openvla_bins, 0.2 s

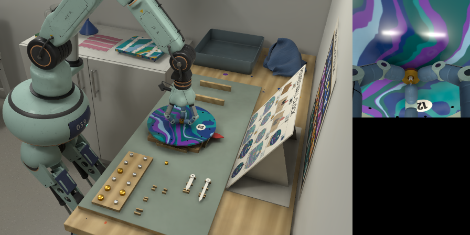R 21 15 1321, 0 82 58, 91 -23 34, 20, tips 0 -18 132, 15 10 132, -15 9 133. Base. Camera 836, 2 -82 -58

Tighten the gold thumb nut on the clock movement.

128 129 128 127 196 178 9 128 128 128 128 128 128 128 128 128 128 128 128
